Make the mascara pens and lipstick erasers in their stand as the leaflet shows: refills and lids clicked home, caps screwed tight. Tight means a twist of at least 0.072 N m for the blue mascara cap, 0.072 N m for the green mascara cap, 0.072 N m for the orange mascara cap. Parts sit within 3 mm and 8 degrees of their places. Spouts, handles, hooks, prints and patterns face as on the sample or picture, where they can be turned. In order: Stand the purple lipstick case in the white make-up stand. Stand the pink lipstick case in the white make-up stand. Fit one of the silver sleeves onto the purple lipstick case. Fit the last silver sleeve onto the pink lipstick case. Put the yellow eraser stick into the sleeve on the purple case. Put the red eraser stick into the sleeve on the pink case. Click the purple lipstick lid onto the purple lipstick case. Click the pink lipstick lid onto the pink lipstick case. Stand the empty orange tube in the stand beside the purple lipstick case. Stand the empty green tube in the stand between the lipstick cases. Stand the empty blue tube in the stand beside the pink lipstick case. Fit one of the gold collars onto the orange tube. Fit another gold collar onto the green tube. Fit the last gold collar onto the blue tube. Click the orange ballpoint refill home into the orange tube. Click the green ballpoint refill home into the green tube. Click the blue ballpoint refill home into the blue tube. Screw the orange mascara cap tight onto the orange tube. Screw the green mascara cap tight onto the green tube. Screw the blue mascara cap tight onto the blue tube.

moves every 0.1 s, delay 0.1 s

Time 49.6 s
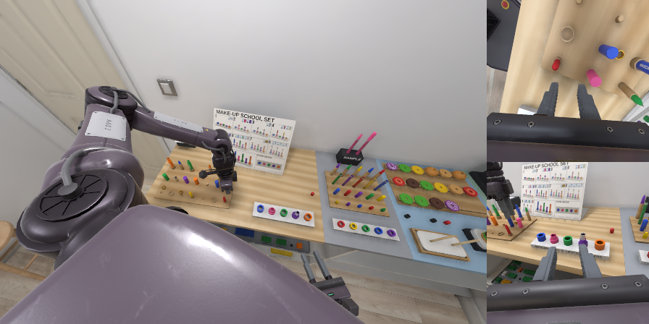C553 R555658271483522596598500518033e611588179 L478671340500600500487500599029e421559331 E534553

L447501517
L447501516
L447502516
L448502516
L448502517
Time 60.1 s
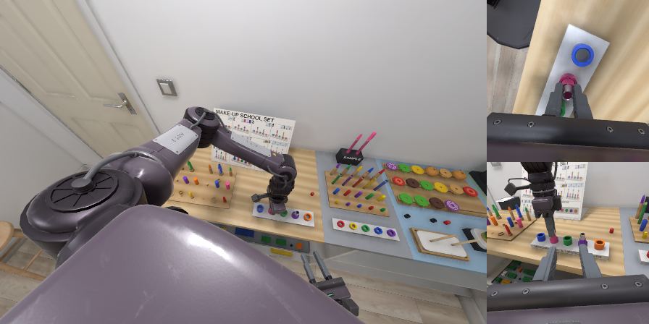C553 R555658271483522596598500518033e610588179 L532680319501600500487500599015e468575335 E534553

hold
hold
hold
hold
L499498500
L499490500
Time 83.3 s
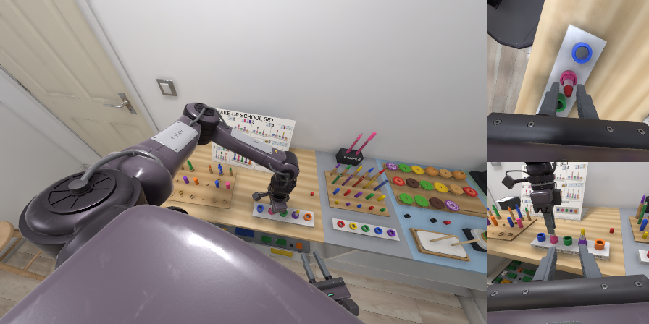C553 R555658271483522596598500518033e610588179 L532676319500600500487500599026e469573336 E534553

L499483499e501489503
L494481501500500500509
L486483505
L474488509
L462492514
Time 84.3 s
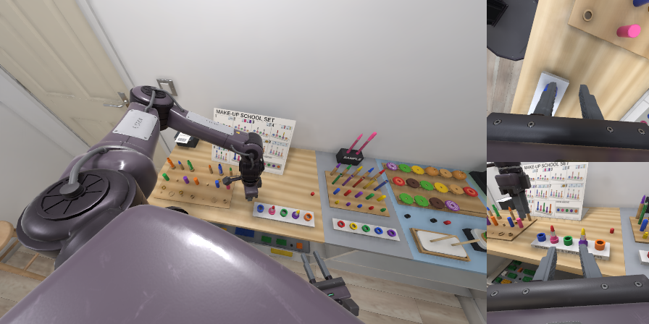C553 R555658271483522596598500518033e611588179 L503666330500600500487500599035e441563338 E534553

L449501518
L449502519
L449503519
L449503519
L450502519
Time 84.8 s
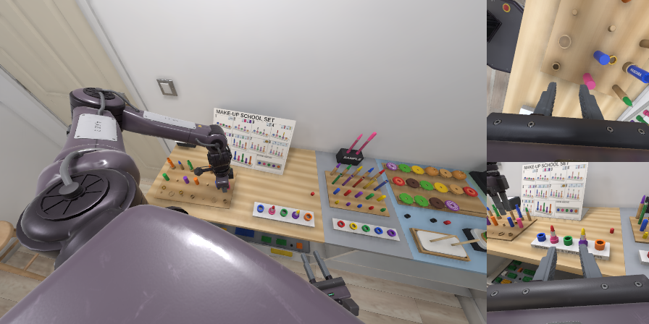C553 R555658271483522596598500518033e611588179 L475667341500600500487500599035e415559328 E534553

L450502518
L450503518
L450504519
L450504519
L452505518
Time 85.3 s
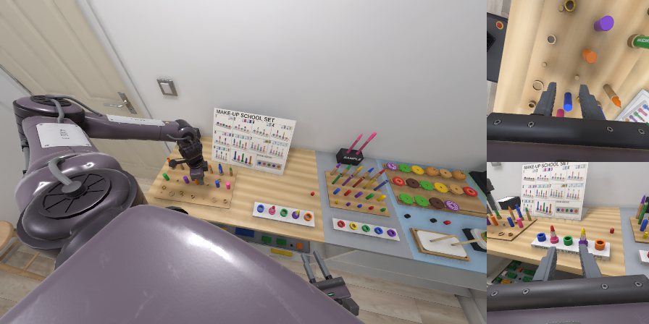C553 R556658271483522596598500518033e611588179 L447669351500600500487500599035e400556316 E534553

L455506516
L462507514
L470508510
L480508507
L490507503
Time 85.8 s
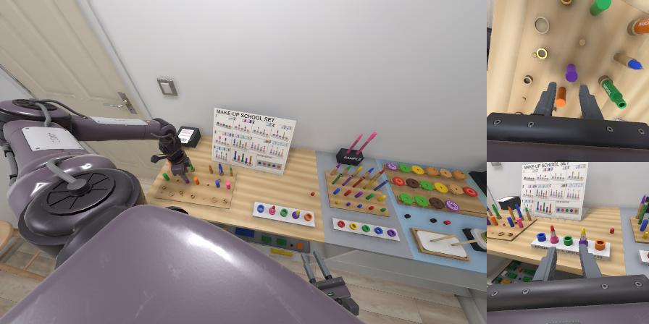C553 R556658272483522596598500518033e611588179 L426673359500600500487500599035e396555311 E534553

L496505500
L499502499
hold
hold
L500504498
L500510498
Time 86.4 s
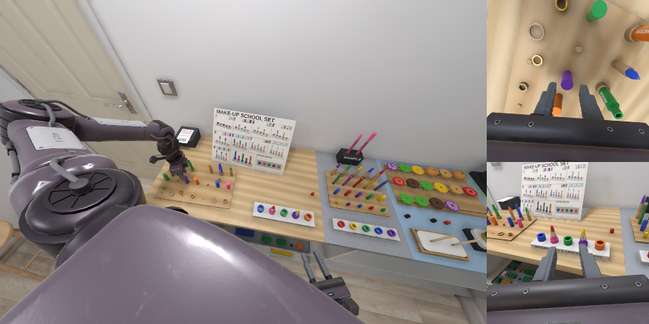C553 R556658271483522596598500518033e611588179 L424675360500600500487500599035e397556312 E534553

L500516498
L501519498e510504511
L500515498e509502510
L500509499
hold
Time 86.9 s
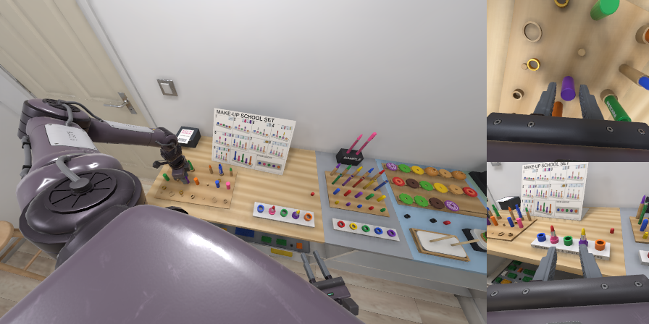C553 R556658271483522596598500518033e611588179 L424684359499600500487500599035e401558316 E534553

hold
L500499498500500500466
hold
hold
hold
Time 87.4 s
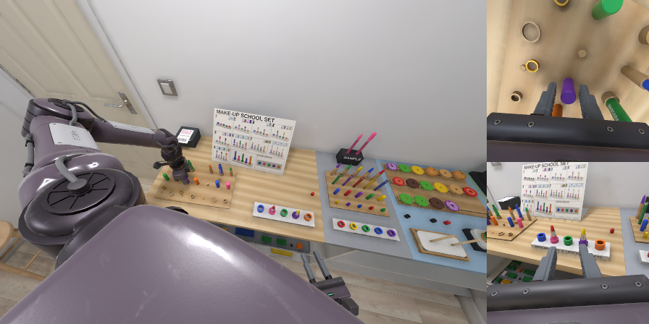C553 R556658271483522596598500518033e611588179 L424685359500600500487500599035e401558317 E534553

hold
hold
hold
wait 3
L501496499
L501492499
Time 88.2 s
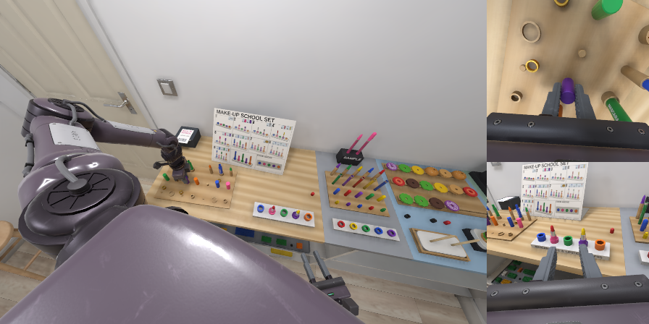C553 R556658271483522596598500518033e611588179 L424685359500600500487500599020e401558317 E534553

L500487499
L501482498
L507473494
L515467489
L527470482
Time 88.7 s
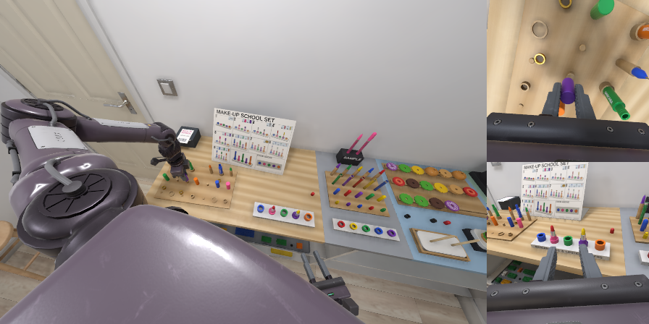C553 R556658271483522596598500518033e611588179 L426675358500600500487500599020e397555312 E534553

L539476476
L546482474
L549486474
L550490475
L550492476
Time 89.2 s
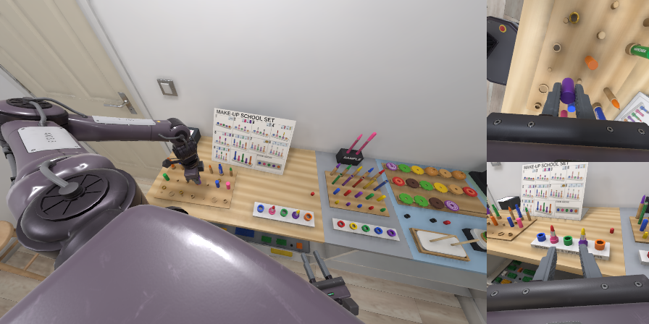C553 R556658272483522596598500518033e611588179 L449664346499600500487500599020e396554311 E534553

L550493476
L551494477e531504529
L551495478e537502531
L552496479e542502531
L552496480e546505528
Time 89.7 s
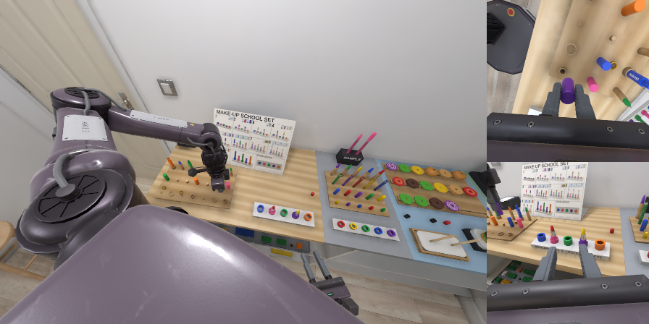C553 R555658272483522596598500518033e611588179 L477661334500600500487500599020e411556325 E534553

L552496481
L552497481
L552498481
L552498483
L553498484e559505507
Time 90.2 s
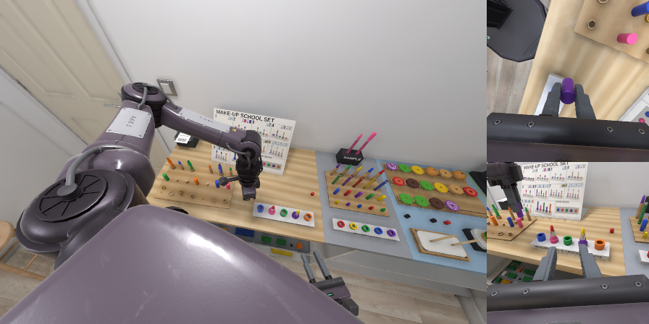C553 R555658271483522596598500518033e611588179 L506660324500600500487500599020e437560338 E534553

L553498485
L554498486
L553500487
L553501488500500500500
L551501490
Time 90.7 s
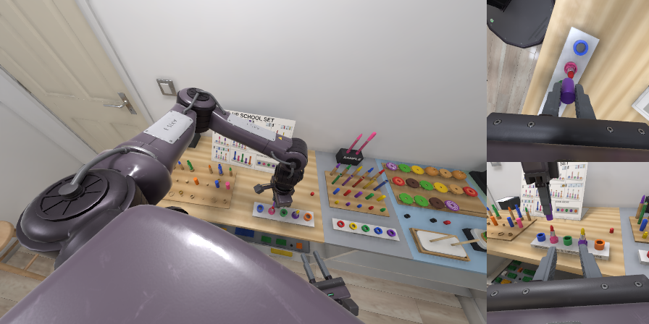C553 R555658271483522596598500517033e610588179 L533660318500600500487500599020e468564338 E534553

L546502492e546503483
L538504495e537501484
L528506497
L516507499
L507506500
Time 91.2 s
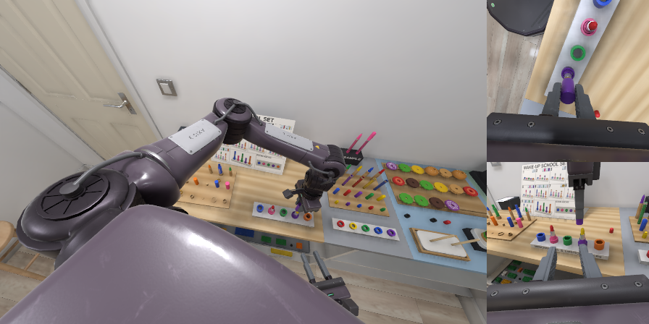C553 R555658271483522596598500518033e610588179 L556661314499600500487500599020e490566330 E534553

L502503500
hold
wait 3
L498500500
L497500500
hold
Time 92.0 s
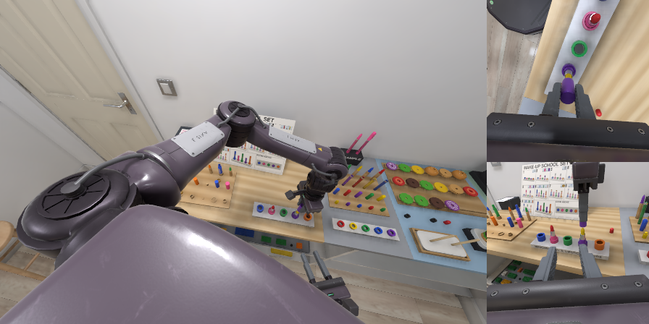C553 R555658271483522596598500518033e610588179 L559663314500600500487500599020e492567329 E534553

hold
hold
L499500500
L499503500
L499508500
L499512500
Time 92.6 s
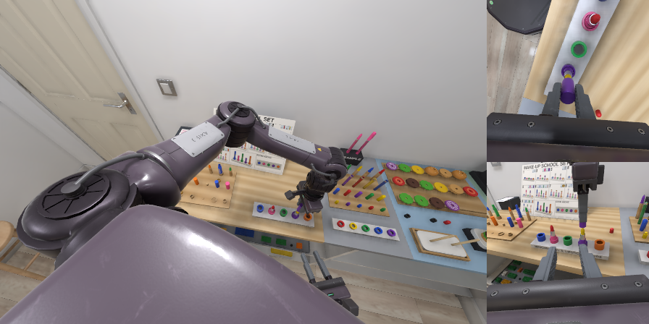C553 R555658271483522596598500518033e610588179 L559664314500600500487500599020e492567328 E534553

L498513500
L498511499
L499508500
L499506500
L498504499
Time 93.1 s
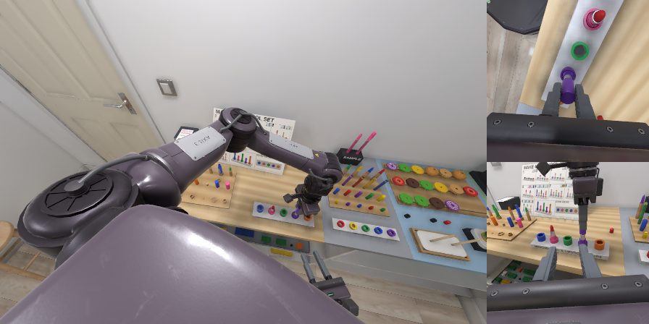C553 R555658271483522596598500518033e610588179 L559670315500600500487500599020e493571327 E534553

hold
hold
hold
L499503500
L499508499
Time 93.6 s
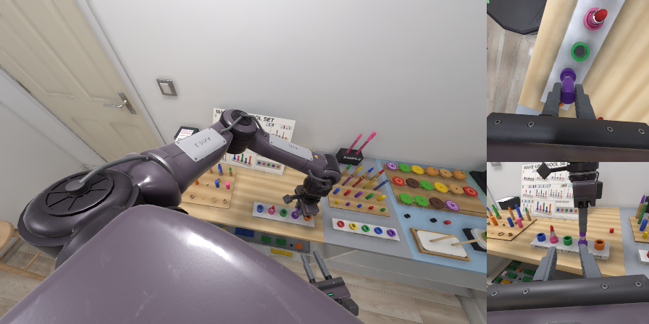C553 R555658271483522596598500518033e610588179 L559672314500600500487500599020e493571327 E534553

L498509499
L499507500
L499507500
L498510500
L498513500
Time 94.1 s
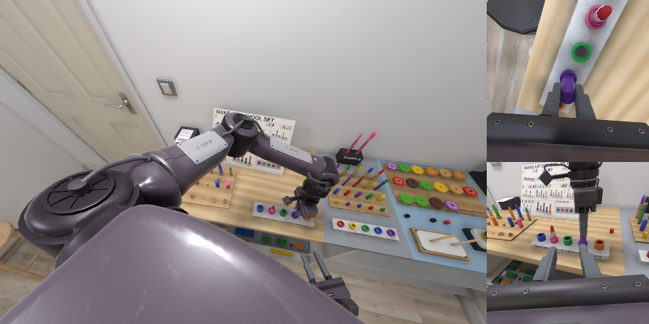C553 R555658272483522596598500518033e610588180 L559675315500600500487500599020e494573326 E534553

L498514500
L498515500
L497514500
L497509499
L497503499
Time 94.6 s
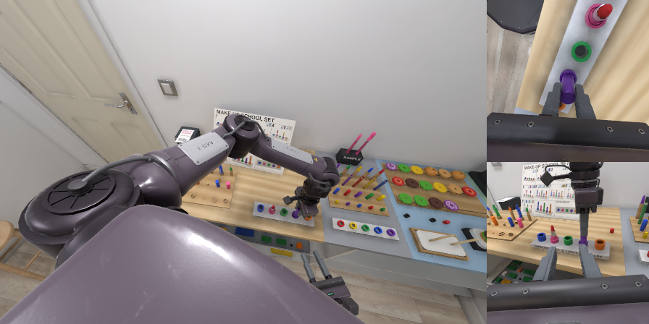C553 R556658272483522596598500518033e611588181 L560675316500600501487499599020e496574326 E534553

L497498499
L497494499
L497493499e501494501
hold
hold
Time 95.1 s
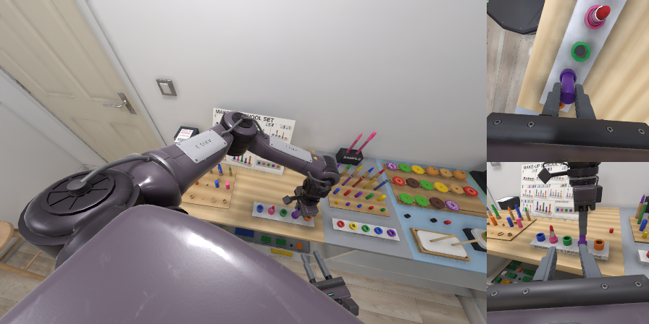C553 R555658271483522596598500518033e610587179 L559674314500600500487500599020e493572326 E534553

hold
L498502500
L498504499
L498505499
L498504499500500500514
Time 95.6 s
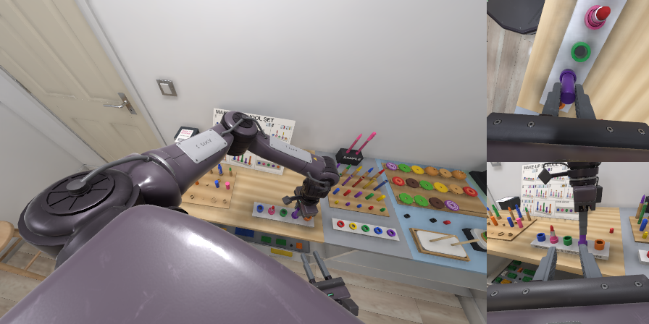C553 R555658271483522596598500518033e610588179 L559674315500600500487500599020e493573326 E534553

hold
hold
hold
L499501500
hold
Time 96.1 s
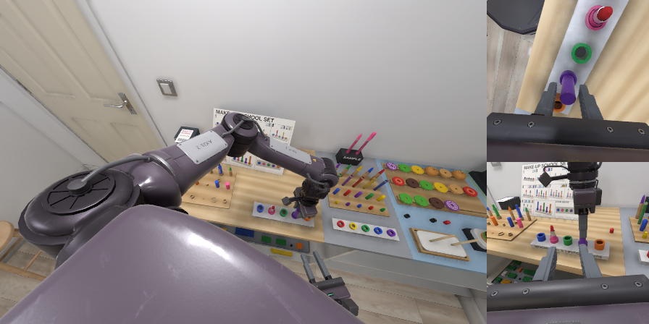C553 R555658271483522596598500518033e610588179 L559676315500600500487500599034e494573326 E534553

hold
L498495499
L498489499
L499482500
L497477501
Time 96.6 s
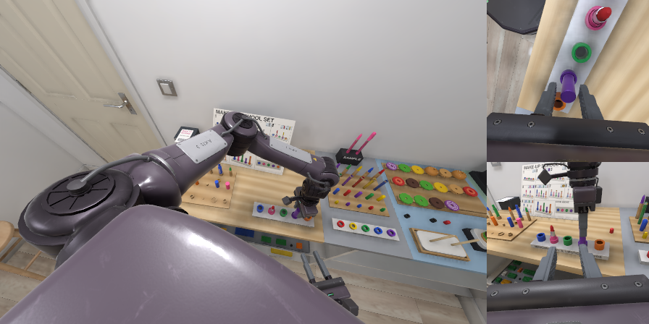C553 R555658271483522596598500518033e610588179 L559674314500600500487500599034e493572326 E534553

L491478504
L482484507
L470490514
L459495518e463492518
L453498521e459491517
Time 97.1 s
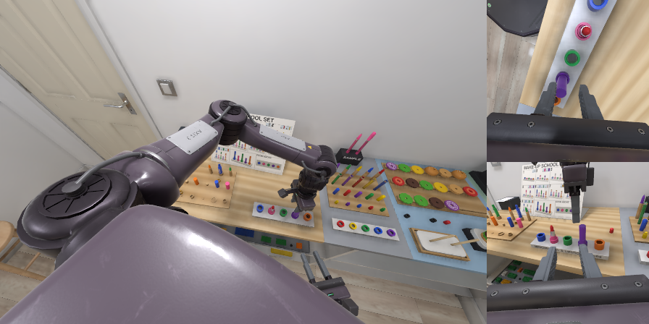C553 R555658271483522596598500518033e610588180 L551665318500600500487500599034e484568332 E534553

L451500522
L451502522
L451503521
L452504521
L452505521e457494501
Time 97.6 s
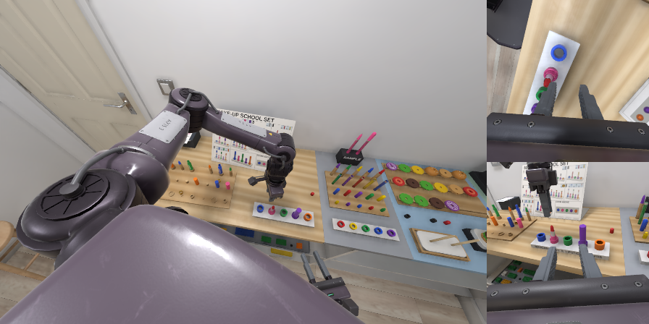C553 R555658271483522596598500518033e610588179 L526665330500600500487500599034e460564339 E534553

L451505521e457493498
L452504522e457494495
L452506522e461495493
L453507521e463496491
L457507519e469495491
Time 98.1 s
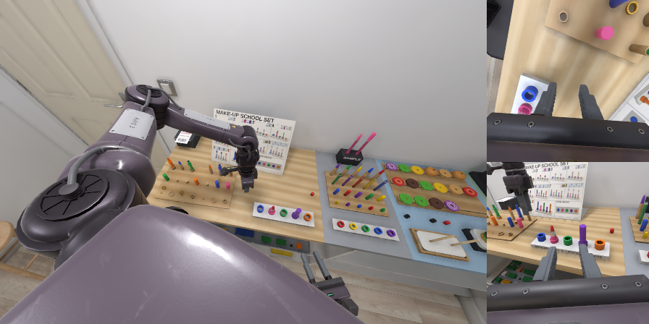C553 R555658271483522596598500518033e610588179 L500668342500600500487500599034e436561337 E534553

L461508517
L469509514
L476510510
L486510506
L494508502
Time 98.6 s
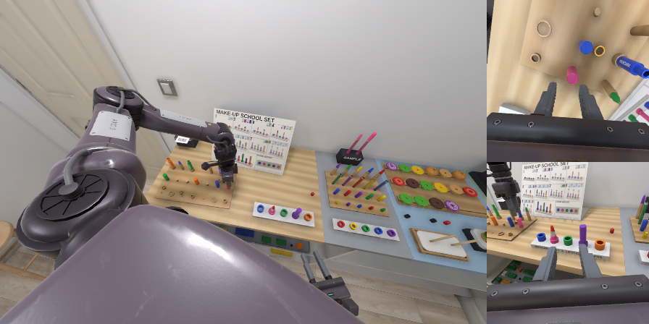C553 R555658271483522596598500518033e611588179 L480673350500600500487500599034e423560332 E534553

hold
hold
hold
hold
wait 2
L501500499
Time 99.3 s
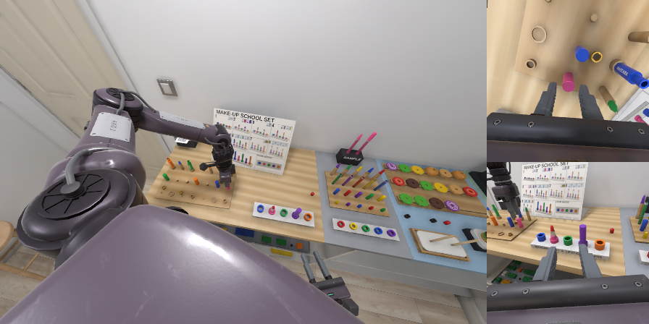C553 R555658271483522596598500518033e611588179 L479675351499600500487500599034e423561332 E534553

hold
hold
L500499498
hold
L500499499
L500502500
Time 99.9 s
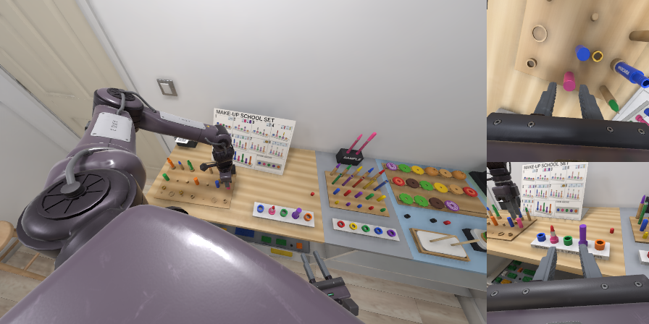C553 R555658271483522596598500518033e611588179 L479675351499600500487500599034e423561332 E534553

L500507500
L500513499
L500518500
L500518500
L500513500
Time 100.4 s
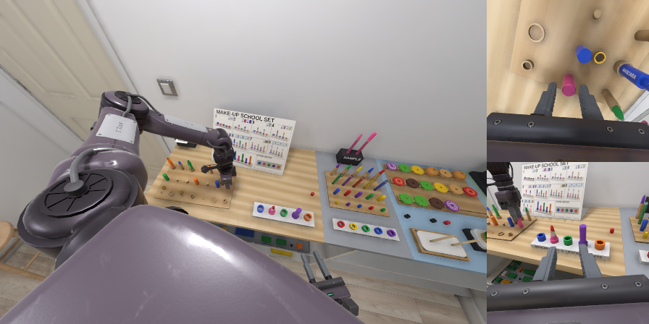C553 R555658271483522596598500518033e611588179 L479680351499600500487500599034e426564333 E534553

L500507499
L500502499500500499500
hold
hold
L500499499501500500466
